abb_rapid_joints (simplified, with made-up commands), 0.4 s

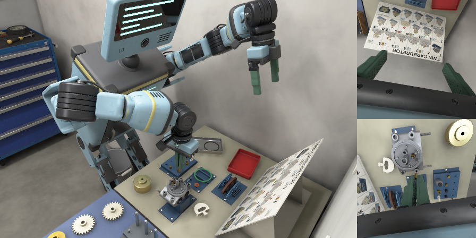R joints 153 20 -122 106 -61 67 154, 465 -83 170, 0 0 -100, -99 -11 0, 4. L joints 152 9 -84 44 -85 106 -144, 622 125 474, 32 0 -95, 0 100 0, 110. Torso joints 385. Base. Camera 894 -598 833, -54 62 -57, 74 67 3
T_ROB_R: MoveAbsJ [153.3,20.4,-121.5,105.6,-61.2,66.8,153.8], v10, fine, tool0;
T_ROB_R: g_MoveTo 3.9;
T_ROB_L: MoveAbsJ [152.5,9.2,-84.3,44.1,-85.1,106.3,-143.5], v10, fine, tool0;
T_ROB_L: g_MoveTo 110.0;
Set_torso [385.3];
Set_base [0.0,0.0,0.0];

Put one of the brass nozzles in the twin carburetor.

T_ROB_R: MoveAbsJ [152.0,21.4,-123.5,102.6,-61.6,66.6,155.6], v80, fine, tool0;
T_ROB_R: g_MoveTo 0.3;
T_ROB_L: MoveAbsJ [152.4,9.2,-84.3,44.2,-85.1,106.3,-143.5], v10, fine, tool0;
Set_base [0.0,-0.2,0.0];
